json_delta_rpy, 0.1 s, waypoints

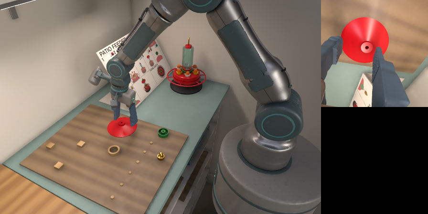R 593 63 61, 19 1 -98, 98 9 19, 64. Base. Camera 64 645 694, 39 -69 -61, -88 -48 -1

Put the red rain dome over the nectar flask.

{"arm": {"position": {"x": 0.8, "y": 2.7, "z": -20.0}, "rotation": {"roll": -0.1, "pitch": 0.0, "yaw": 0.0}, "grip": 0.41}, "base": {"forward": 0.1, "left": 0.0, "turn_left": 0.0}}
